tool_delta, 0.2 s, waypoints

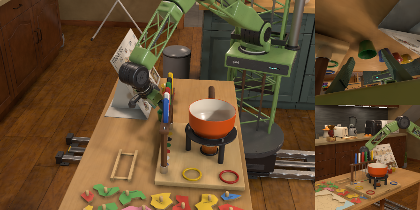R 17 829 1452, 44 83 35, -63 0 77, 74. Base. Camera 885, 0 49 87, 100 0 0

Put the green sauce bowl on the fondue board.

R500500516500500500500 B500501500
